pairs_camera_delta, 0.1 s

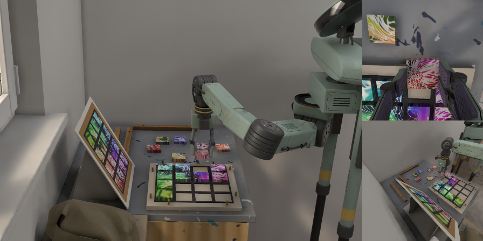R 74 106 1828, -3 93 38, 100 1 5, 49. Base. Camera 847, 3 -93 -37

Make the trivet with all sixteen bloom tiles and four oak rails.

position x=-1 y=+26 z=-66 rotation rx=-0.4 ry=+0.5 rz=-0.1 grip=-9 | base forward=+0 left=+0 turn_left=+0.0
